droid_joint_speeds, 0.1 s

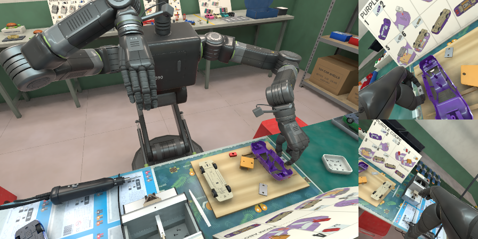R joints 121 39 -63 117 -96 109 -107, 449 -131 1052, 0 0 -100, 100 0 0, 96, tips 15 -12 123, 21 106 124, 4 106 125, -13 107 122, -28 104 102. L joints 82 60 -72 110 49 -72 59, 568 289 774, 0 0 -100, -99 -13 0, 11, tips 15 -29 124, 15 -66 125, 6 -44 68, -10 -40 61, -21 -40 55. Torso joints 149. Base. Camera 907 -180 1312, -76 22 -61, 29 96 -2

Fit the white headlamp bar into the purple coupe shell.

[0.00, 0.00, 0.00, 0.00, 0.00, 0.00, 0.00, 0.00, 0.000, 0.000, 0.000, 0.000, 0.000, 0.000, 0.000, 0.000, 0.000, 0.000, 0.000, 0.000, 0.000, 0.000, 0.000, 0.02, 0.00, 0.01, 0.00, 0.02, -0.02, -0.01, 1.00, 0.000, 0.000, 0.000, 0.000, 0.000, 0.000, 0.000, 0.000, -0.010, 0.001, -0.010, -0.005, -0.007, -0.008, -0.011, 0.000, 0.000, 0.000, 0.00]
